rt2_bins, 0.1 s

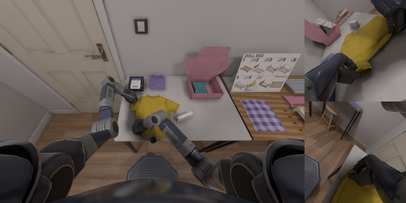R 319 85 796, 0 2 -100, 1 100 2, 0, tips 16 43 122, 21 58 126, 4 55 125, -12 50 121, -27 52 109. L 545 152 808, 0 -3 -100, 0 100 -3, 0, tips 16 -41 124, 20 -55 125, 5 -53 124, -13 -50 121, -27 -52 109. Base. Head 0 56. Camera 105 1 1486, 56 0 -83, 0 -100 0

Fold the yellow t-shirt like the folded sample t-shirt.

0 128 128 130 131 128 128 254 128 127 129 128 128 128 128 128 128 128 128 128 128 128 128 128 126 133 129 128 128 255 128 128 128 128 128 128 128 128 128 128 128 128 128 128 128 128 128 128 128 128
